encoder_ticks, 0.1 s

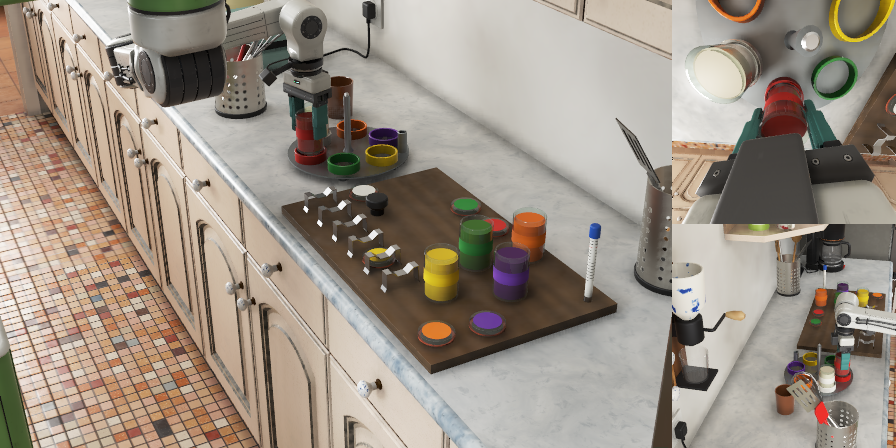R joints -94 73 85 94 -73 -96 -16, 673 335 980, 0 0 -100, 30 -95 0, 56. Torso joints 489. Base. Camera -71 -1427 1824, 36 79 -49, 90 -43 -3
981,2875,3019,3122,1221,960,1863,56,489,0,0,2048

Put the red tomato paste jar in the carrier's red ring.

979,2861,3029,3116,1236,972,1868,47,489,0,0,2048
